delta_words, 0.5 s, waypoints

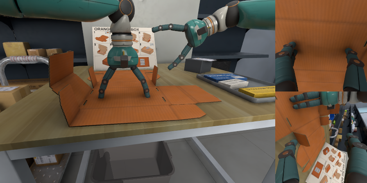R 99 26 495, -89 45 10, -45 -89 4, 126, tips 0 -75 145, 12 74 147, -12 74 147. L -43 160 382, 0 100 2, -99 0 -10, 126, tips 0 76 145, 12 -75 146, -12 -74 146. Base. Head -6 22. Camera 175, 0 37 93, 100 0 0

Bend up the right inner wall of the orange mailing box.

R right 93 down 41 near 55 ccw 10 tipright 3t500500500i500500500m500500500 L down 14 tipright 1 close 7t500483505i500508503m500503502 B500500501
